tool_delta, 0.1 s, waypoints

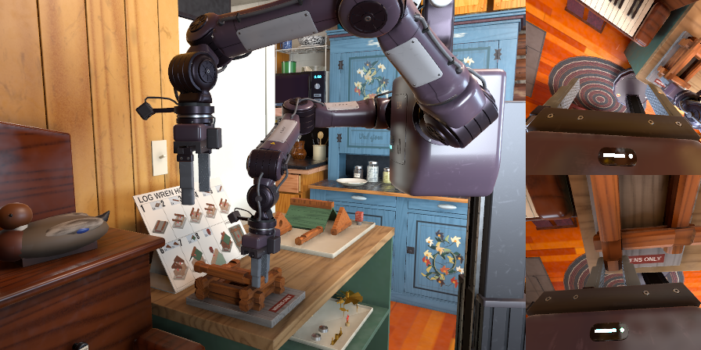R -10 403 984, -4 100 -2, 50 4 86, 26. L -120 138 747, 0 100 0, 9 0 100, 110. Base. Camera 499, 0 14 99, 100 1 0

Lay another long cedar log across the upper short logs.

R500502509508505500474 L500501500500500500500 B500500500
